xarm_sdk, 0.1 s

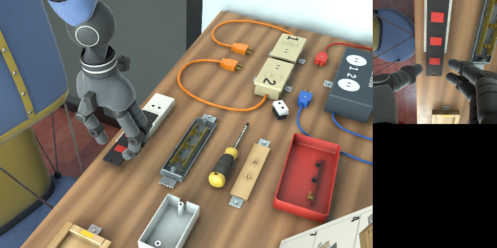R 421 98 60, 4 1 -100, 97 25 4, 48, tips 0 -36 176, 15 35 178, -15 35 178. Base. Camera 890 -241 660, -46 55 -70, 76 65 1
arm.set_servo_cartesian([421.0, 98.3, 60.1, 177.7, 0.0, 104.6])
arm.set_gripper_position(268)
arm.move_thumb(0.0, -35.7, 176.4)
arm.move_index(15.2, 34.9, 177.7)
arm.move_middle(-15.2, 34.8, 178.1)
base.move(0.0, 0.0, 0.0)

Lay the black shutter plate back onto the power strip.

arm.set_servo_cartesian([421.9, 97.5, 45.3, 177.9, 0.1, 104.7])
arm.set_gripper_position(227)
arm.move_thumb(0.0, -30.4, 175.3)
arm.move_index(15.2, 30.6, 177.2)
arm.move_middle(-15.2, 30.5, 177.5)
